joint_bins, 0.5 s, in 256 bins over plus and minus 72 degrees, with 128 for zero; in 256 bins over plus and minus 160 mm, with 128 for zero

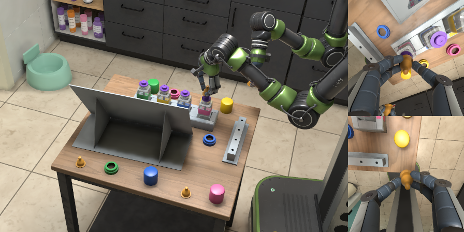R joints -15 -9 132 39 -104 125, 362 -79 163, 0 0 -100, -6 -100 0, 16, tips 0 -16 145, 12 17 146, -12 16 146. L joints -22 15 105 17 -86 156, 537 6 167, -3 3 -100, 65 -76 -4, 17, tips 0 19 145, 12 -14 146, -12 -16 146. Torso joints 665. Base. Camera 578 1404 1299, 4 -74 -68, -99 -10 4

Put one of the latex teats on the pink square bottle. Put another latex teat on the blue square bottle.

128 128 128 128 128 128 2 128 128 128 128 128 128 128 128 128 128 127 126 128 131 127 3 128 128 128 128 128 128 128 128 128 128 128 128 128
